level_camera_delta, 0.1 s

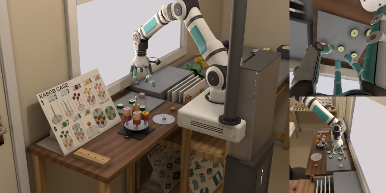R -20 912 2271, 0 100 -1, -96 0 -29, 38, tips 0 -26 147, 111 -36 131, 16 22 147, -16 22 147, -113 -37 129. Base. Camera 1918, 0 41 91, 100 0 0

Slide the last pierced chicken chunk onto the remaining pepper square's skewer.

R503524549501505500499i502499498m500500500r500500500l500500500
